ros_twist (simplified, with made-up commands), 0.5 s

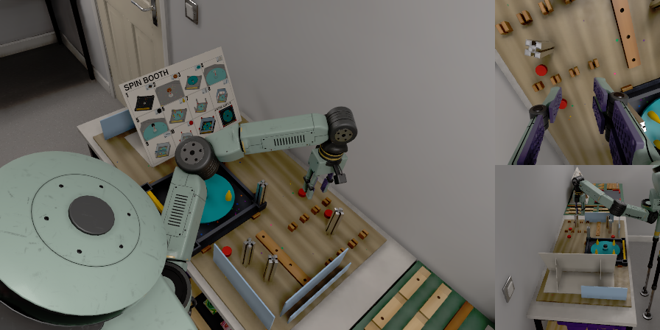R 754 26 196, -1 1 -100, -93 37 1, 41. Base. Camera 108 -318 1023, 48 47 -74, 77 -63 9

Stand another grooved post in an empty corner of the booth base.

twist: {linear: {x: 0.076, y: -0.131, z: -0.030}, angular: {x: -0.01, y: -0.01, z: -0.38}}
gripper: {position: 0.041}
cmd_vel: {linear: {x: 0.000, y: 0.000}, angular: {z: 0.000}}
